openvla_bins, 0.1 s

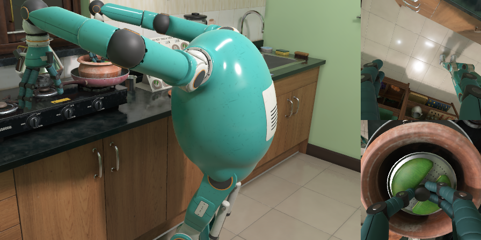R -376 -277 1876, -3 93 36, -88 -20 43, 17, tips 0 -17 144, 12 15 145, -12 18 146. L -392 -68 1159, -3 93 36, 39 -32 86, 126, tips 0 75 145, 12 -74 147, -12 -74 147. Base. Camera 661, 3 -93 -36

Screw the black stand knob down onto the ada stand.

127 128 128 126 160 139 5 128 128 128 128 128 128 128 128 128 128 128 128 128 128 128 255 128 128 128 128 128 128 128 128 128 128 128 128
